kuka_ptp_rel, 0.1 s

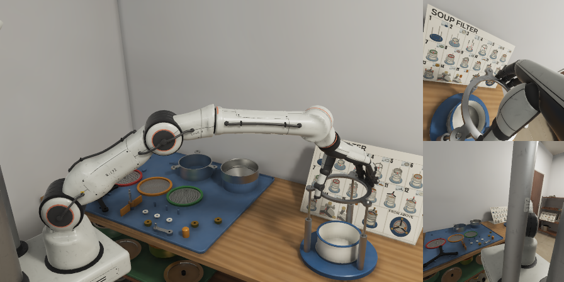R joints 40 50 46 4 58 -46, 746 -472 262, 2 0 -100, 96 -29 2, 136, tips 22 -25 171, 30 156 172, 5 157 176, -17 152 172, -40 147 146. Torso joints 519. Base. Camera -419 -1119 1036, 62 66 -42, 71 -70 -4

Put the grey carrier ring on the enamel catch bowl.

PTP_REL {A1 0.01, A2 0.20, A3 1.20, A4 0.89, A5 -1.56, A6 -0.17}
